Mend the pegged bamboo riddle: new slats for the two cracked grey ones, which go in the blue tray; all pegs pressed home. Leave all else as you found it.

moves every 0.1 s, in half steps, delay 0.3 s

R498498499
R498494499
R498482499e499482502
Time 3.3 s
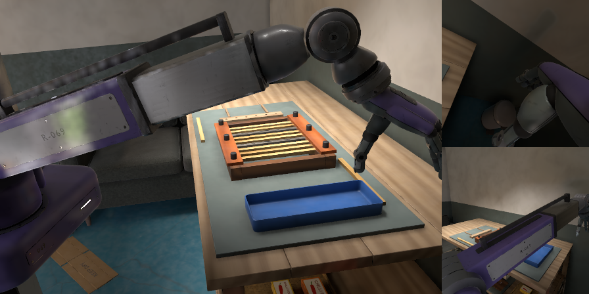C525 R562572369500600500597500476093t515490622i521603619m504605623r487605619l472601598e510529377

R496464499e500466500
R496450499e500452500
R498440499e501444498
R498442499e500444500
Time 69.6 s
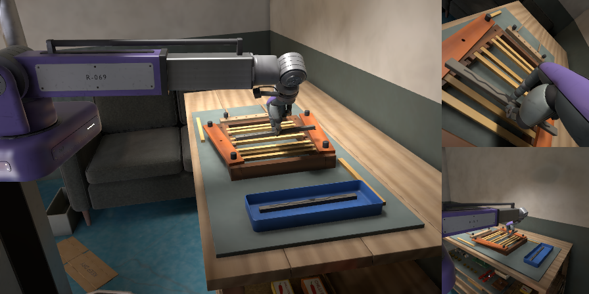C525 R534606495502600499488501599000t515536621i516560622m507532570r492528565l483531557e514553468

R515498389
R514498391496500498500
R514498391496500498500
R514498391
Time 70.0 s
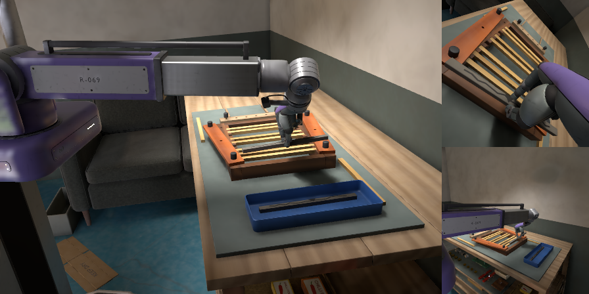C525 R537605473503600499488502599000t515536621i516560622m507532570r492528565l483531557e517553450

R515500389496500500500
R514504391
R514510393
R513526403497500503500
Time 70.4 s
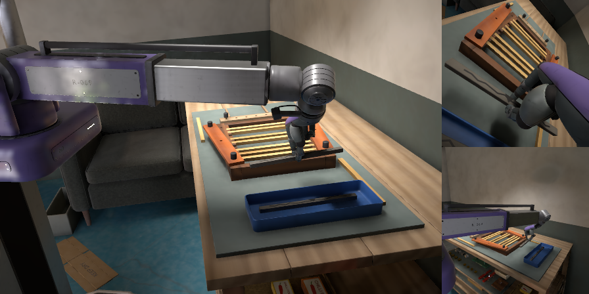C525 R541606451504600497488503599000t515536621i516560622m507532570r492528565l483531557e520552432

R511540418
R507544449498500504500
R502540475498500504500
R498524495
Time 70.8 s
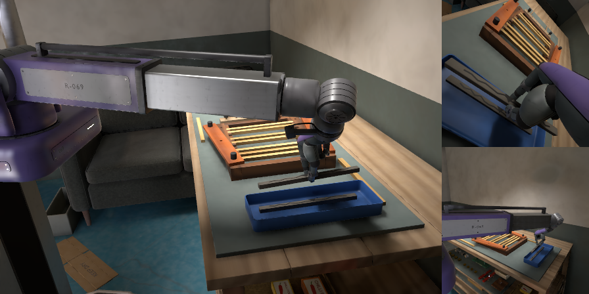C525 R544610430503600496488505599000t515536621i516560622m507532570r492528565l483531557e524555414

R498508499
hold
hold
hold
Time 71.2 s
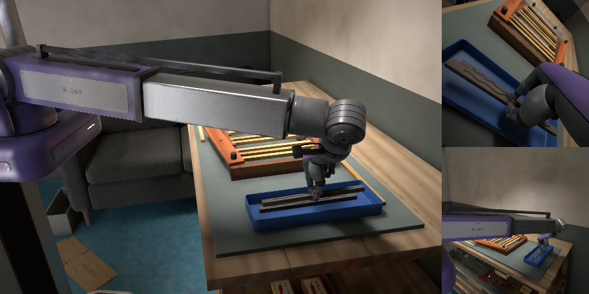C525 R544617425501600495488505599000t515536621i516560622m507532570r492528565l483531557e527562408

hold
R497496501
hold
R499498502
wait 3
R494508498501504498500t503514495i502487497
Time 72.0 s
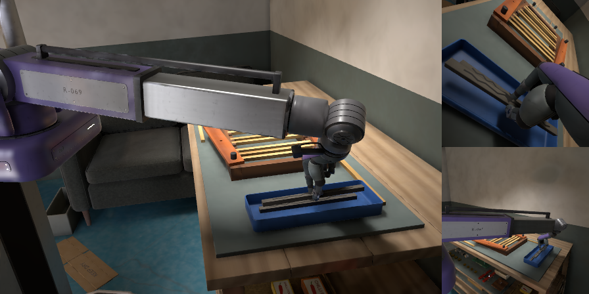C525 R545617425501600495488505599000t515536621i516560622m507532570r492528565l483531557e527562408

R492522499502508496500
R494534499
R496540500499504497500
R498534499
R498524499
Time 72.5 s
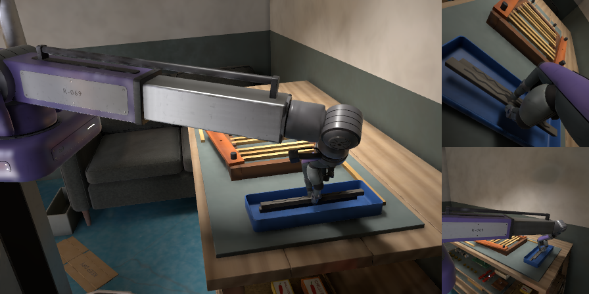C525 R544620425502600495492505600000t516536622i517559622m507532570r492528565l483531557e526564408

hold
hold
hold
Rt502511496i501491498
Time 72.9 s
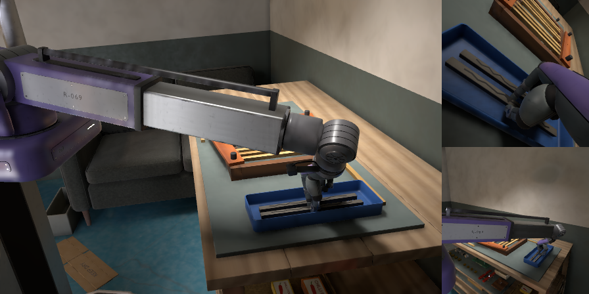C525 R544626425502600495493505600000t516535622i517559622m507532570r492528565l483531557e525570408

Rt500504499i500497499r500500499l500500501
Rt500499500i500501500r500500501l500500501
Rr499500500l501500500
Ri500501500r500500499l501500500
Rt500499499i500501500r500500499
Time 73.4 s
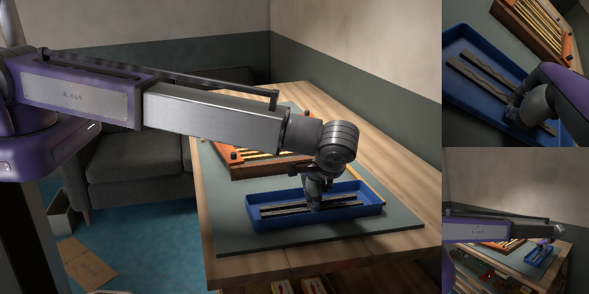C525 R544626425503600495493505600000t516535622i516559622m507532570r492528565l483531557e525570408

Rt500497500i499503501
Rt500495500i499506501m500500504r500500503l500499503
Rt500496500i499504500m500501507r500501506l499500508
Rt500498500m500500509l499500507
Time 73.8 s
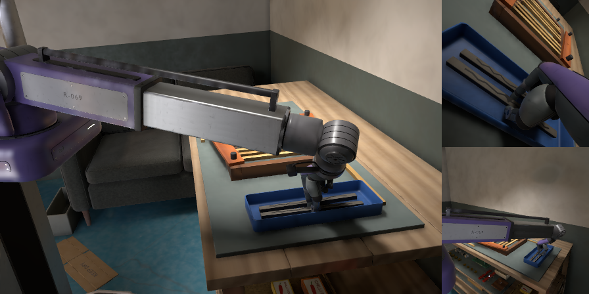C525 R544626425503600495493506600000t515533622i516561622m507532570r492528565l484531556e525570408

Rm500503510l499502510
R497498501m500502506r499501503
R497496501m500503506r499501503l500501506
Rr499501503
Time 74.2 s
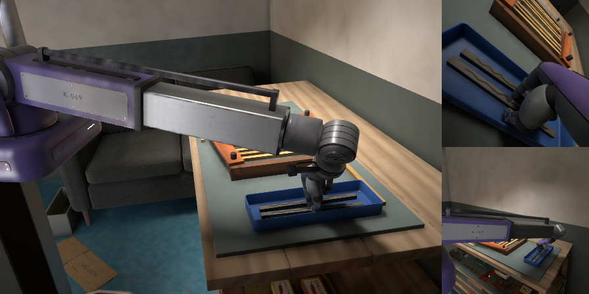C525 R544626425503600495493506600005t515529622i515565622m507533577r492529571l483530562e525570408

Rr500501503l500501502
Rm500501502r500501503l501501502
hold
hold
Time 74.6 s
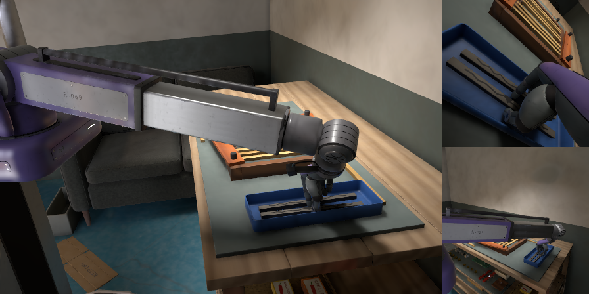C525 R544626425503600495493506600007t515529622i515566622m507536585r491530576l482532569e525570408

R498478499
R499456502500502500500
R501442503502512501500
R506440507502524501500
R514440513502534501500
